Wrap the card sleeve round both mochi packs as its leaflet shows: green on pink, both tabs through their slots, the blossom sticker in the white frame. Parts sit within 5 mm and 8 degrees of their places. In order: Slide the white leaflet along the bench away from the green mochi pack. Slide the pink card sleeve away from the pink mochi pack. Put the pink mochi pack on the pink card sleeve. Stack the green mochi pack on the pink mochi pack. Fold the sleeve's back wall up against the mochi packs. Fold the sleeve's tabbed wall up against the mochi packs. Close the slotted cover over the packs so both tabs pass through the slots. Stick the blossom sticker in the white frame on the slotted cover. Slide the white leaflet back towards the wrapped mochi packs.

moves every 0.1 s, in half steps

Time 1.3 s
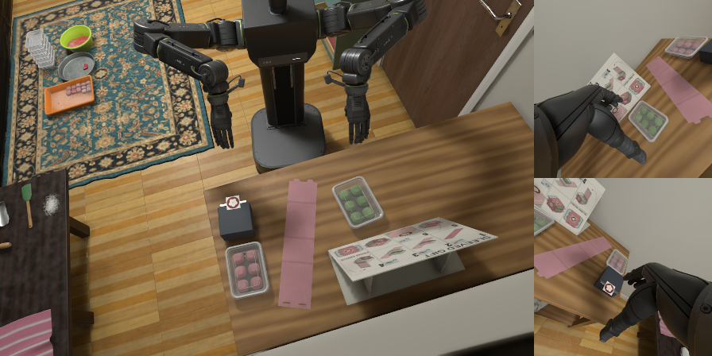C565 R448737402500600500507500400081t513490603i518589604m503590605r489590602l476588586e386696472 L543729395500600500493500600080t513510603i518411604m503410605r489410602l476412586e591692476

R501498503 L501498503m500501500r500501500
L523504494498494499500t500494501i500506501m500506500r500506500l500504502
L559512480498486499500t500489501i500511501m500512500r500512500l500509504
L592520468496480499500t500489501i500513501m500512500r500512500
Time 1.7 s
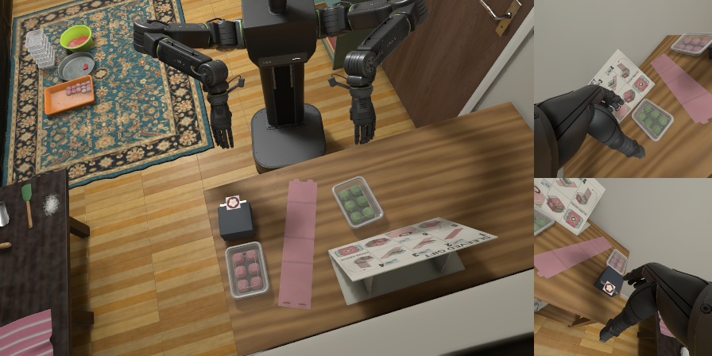C565 R448737402500600500507500400081t513490603i518589604m503590605r489590602l476588586e386696472 L549731393500600500488500599071t513503605i518420606m503419605r490418602l476418589e592693477

L607524463496478499500t500488500i500511500m500512500r500512500e524524504
L611524464496476499500t500488500i500511500m500512500r500511500l501507503e521522505
L608524465495476497500t500494500i500502500m500502500r500506500l501507502e517522500
L608524465495476497500t501481498i500509499m500505499r500505500l500509502e513524495
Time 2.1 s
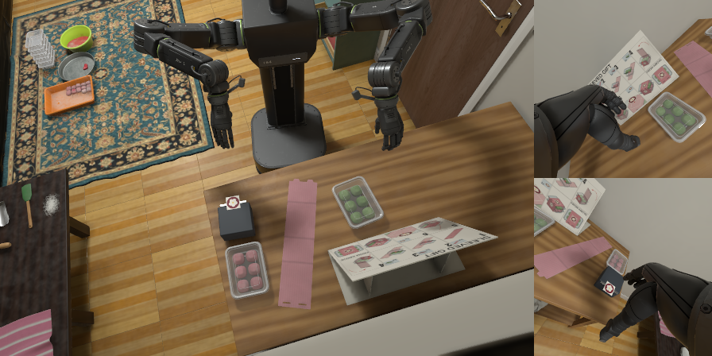C565 R448737402500600500507500400081t513490603i518589604m503590605r489590602l476588586e386696472 L569735386501600497474503596050t513491605i518429606m503429605r490430602l477426592e597698477

L607524463495476497500t500497500i500503500m500503500e510524492
L608524462495476497500t500488498i500508499m500506499l500502500e505522489
L608524462495476497500t499506500i500499500m500501500e505532482
L607524463495476497500e504538476
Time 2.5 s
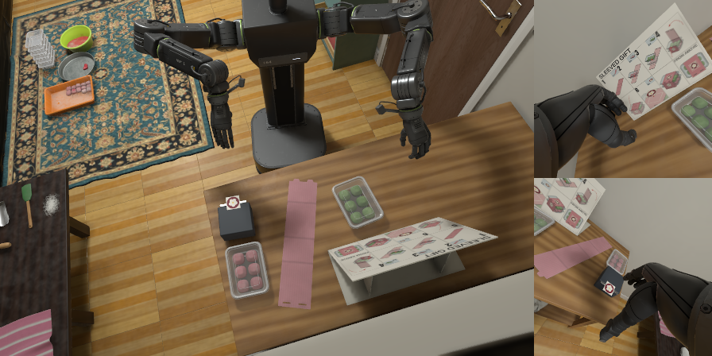C565 R448737402500600500507500400081t513490603i518589604m503590605r489590602l476588586e386696472 L589740378503600495460505592037t513484604i518435605m503433605r490432602l477430592e598702476

L608524465495476497500t500507501e499536473
L608524465495476497500
L607522463494474498500
L605522462494474498500
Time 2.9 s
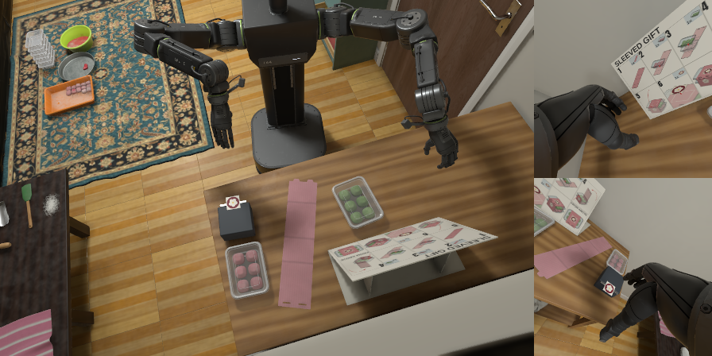C565 R448737402500600500507500400081t513490603i518589604m503590605r489590602l476588586e386696472 L608744371504600494447508584044t513489604i518433605m503432605r490432602l477430592e598708471

L605524462495476497500
R499500502 L582518471495482497500
L546510485
hold
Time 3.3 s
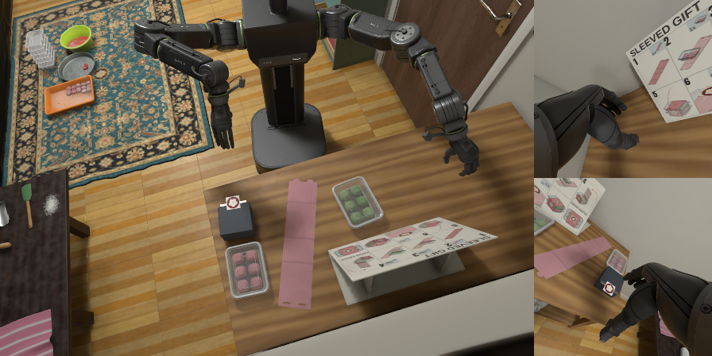C565 R448737401500600500507500400081t513490603i518589604m503590605r489590602l476588586e386696472 L622748366505600492439509578044t513489605i518433605m503432605r490432602l477430592e593714463

hold
hold
hold
hold
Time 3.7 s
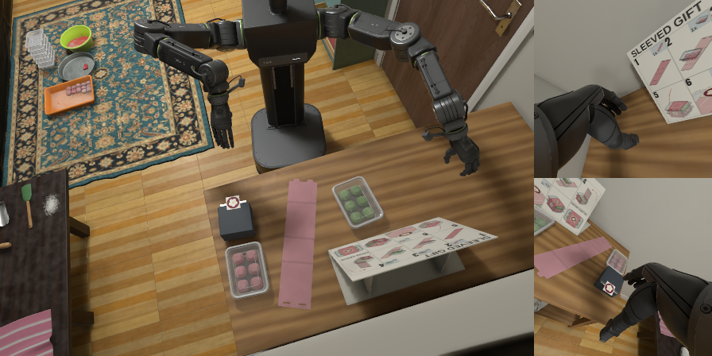C565 R448737402500600500507500400081t513490603i518589604m503590605r489590602l476588586e386696472 L622748366506599492439510578044t513489605i518433605m503432605r490432602l477430592e593714463

hold
L498496503
hold
hold
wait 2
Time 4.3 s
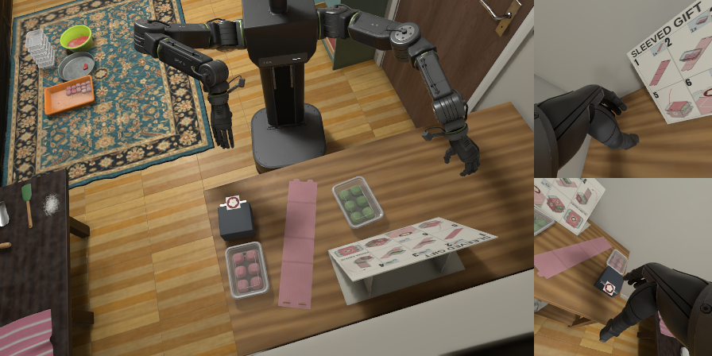C565 R448737402500600500507500400081t513490603i518589604m503590605r489590602l476588586e386696472 L622747366506599492439510578044t513489605i518433605m503432605r490432602l477430592e593714463

R499494502e501494498 L498494503e493492496
R499480502e501482498 L498480503e493480496
R498462503e502466497 L498462503e493466496
R499446504e502454497 L498446503e493456493
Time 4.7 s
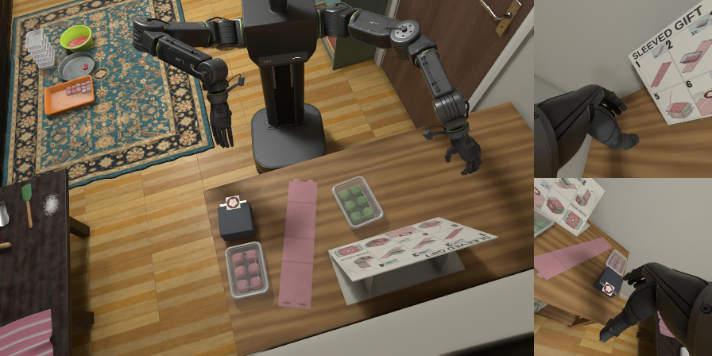C565 R448734402500600500507500400081t513490603i518589604m503590605r489590602l476588586e386693472 L622744366506599492439510578044t513489605i518433605m503432605r490432602l477430592e593711463

R499442504e502448497 L498442503e493452493
R499442502e502448497 L498442503e493450493
R499448502e502450497 L499448502e494452494
R499450502e502450497 L499448502e496452495
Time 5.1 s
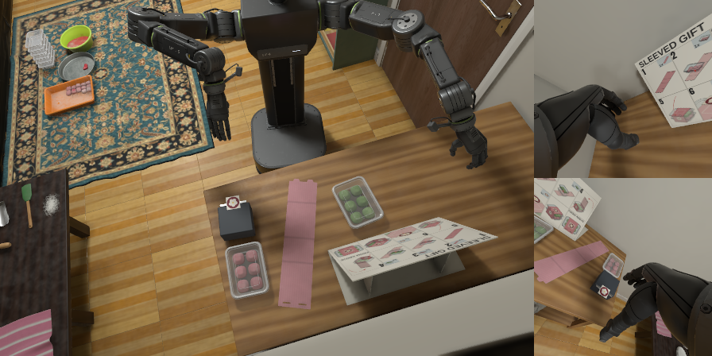C565 R448724402500600500507500400081t513490603i518589604m503590605r489590602l476588586e386684472 L621734366506599492439510578044t513489605i518433605m503432605r490432602l477430592e592701463

R501456503e502450497 L499454504e498454496
R499466502e501456496 L499464504e501460498
hold
hold
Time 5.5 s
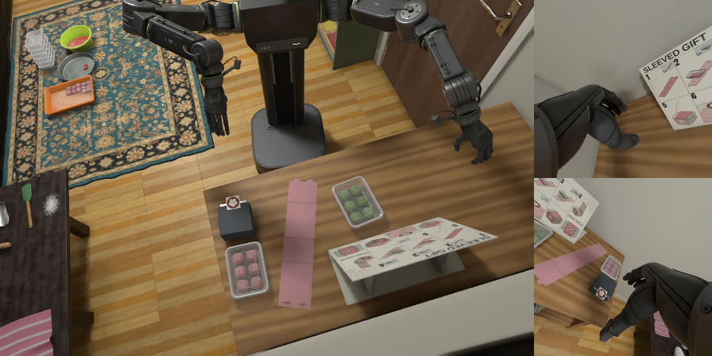C565 R448717402500600500507500400081t513490603i518589604m503590605r489590602l476588586e386676472 L622727366506599492439510578044t513489605i518433605m503432605r490432602l477430592e593694463

R499498502
hold
hold
hold
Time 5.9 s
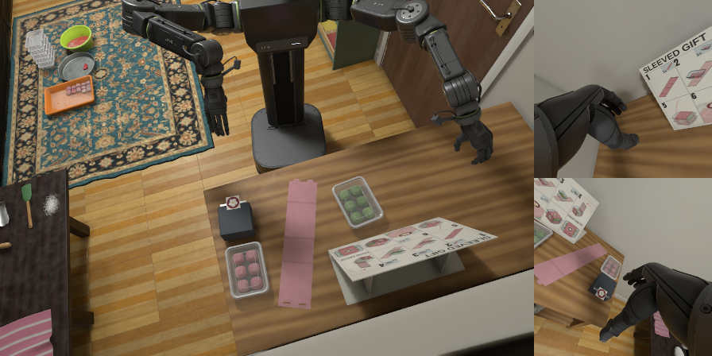C565 R448717402500600500507500400081t513490603i518589604m503590605r489590602l476588586e386676472 L622728366506599492439510578044t513489605i518433605m503432605r490432602l477430592e593694463

B501501498
B504508489
B511520473
L503502499500498500500 B518531457
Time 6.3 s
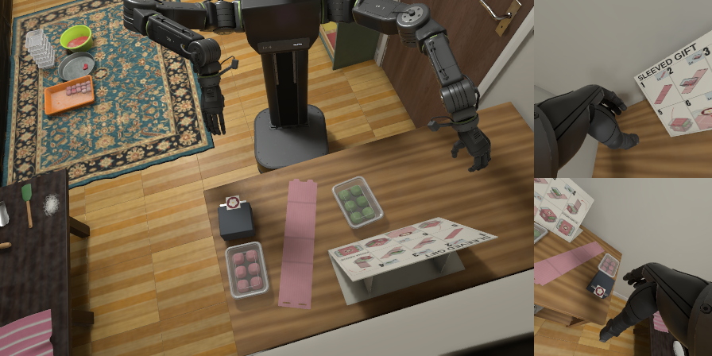C565 R445717402501600500501500400081t513490603i518589604m503590605r489590602l476588586e388676474 L617726357506599491443511582044t513489605i518433605m503432605r490432602l477430592e594694457

B524540445
B527546437
B529549433
B529548433
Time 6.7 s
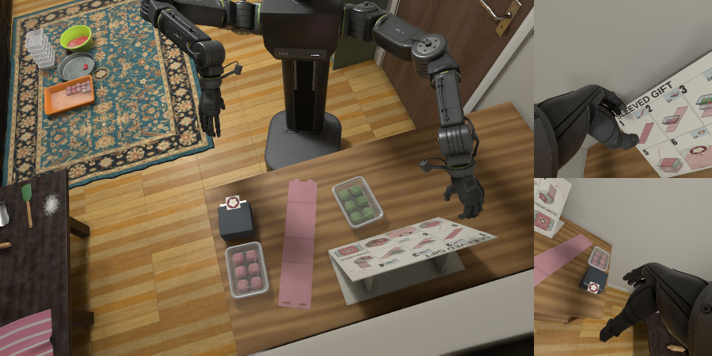C565 R444717400500600500482500402081t513490603i518589604m503590605r489590602l476588586e399676483 L603728324504599491459510591044t513489605i518433605m503432605r490432602l477430592e598694429

B527544438
B523537448
B517528461
B509516477
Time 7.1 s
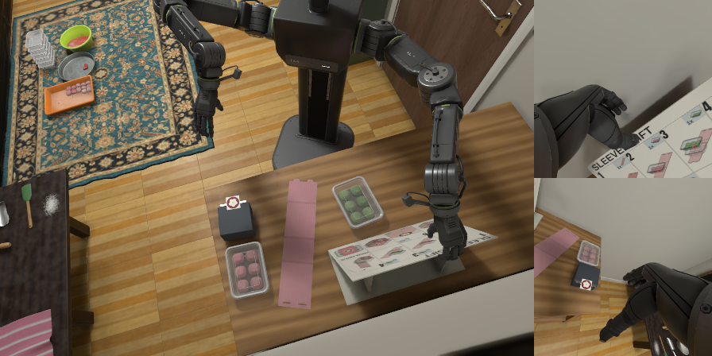C565 R440717400500600500468500405081t513490603i518589604m503590605r489590602l476588586e409676490 L587728301503599490472510596044t513489605i518433605m503432605r490432602l477430592e597693404

hold
hold
hold
hold
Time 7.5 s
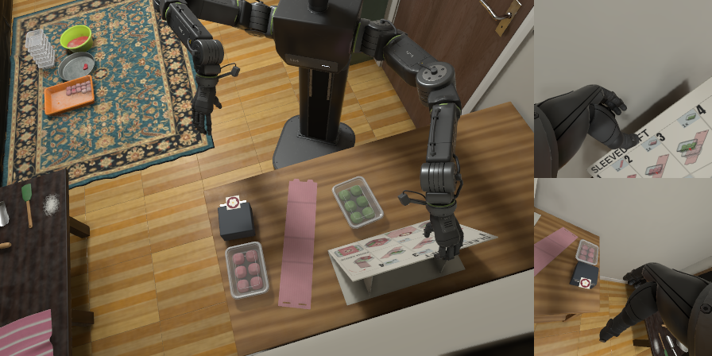C565 R439717402500600500468500405081t513490603i518589604m503590605r489590602l476588586e409676490 L585727302503599490473511596044t513489605i518433605m503432605r490432602l477430592e597693402

hold
hold
hold
hold
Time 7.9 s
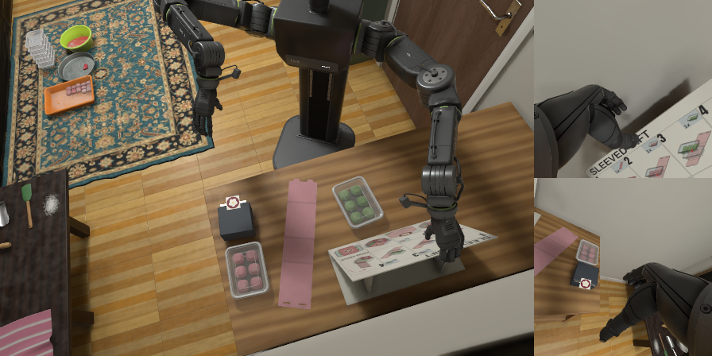C565 R440717401500600500468500405081t513490603i518589604m503590605r489590602l476588586e410676490 L586728301503599490473510596044t513489605i518433605m503432605r490432602l477430592e597694402

hold
hold
L501500503
hold
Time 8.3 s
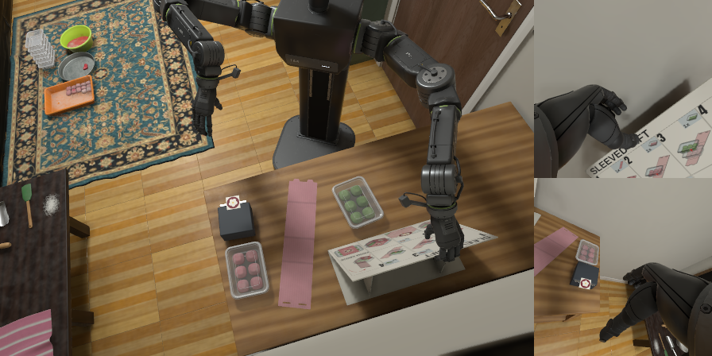C565 R440717401500600500468500405081t513490603i518589604m503590605r489590602l476588586e410676490 L586728301503599490473510596044t513489605i518433605m503432605r490432602l477430592e597694402

L501508503
L497532501
L495556497500502500500
L493572496
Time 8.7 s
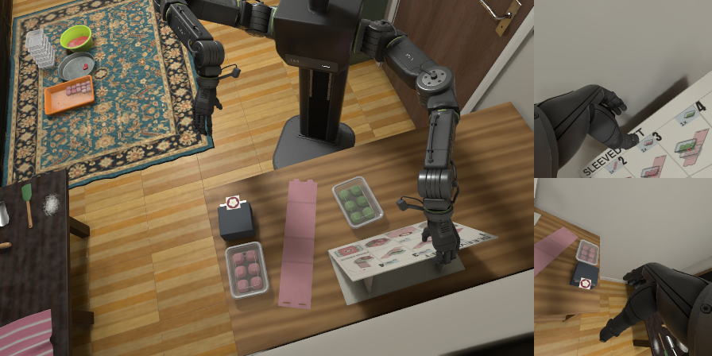C565 R440717401500600500468500405081t513490603i518589604m503590605r489590602l476588586e410676490 L585734300503599490473510596044t513489605i518433605m503432605r490432602l477430592e597696401

L495572497500502500500
L497562498
L497550501
L498542503
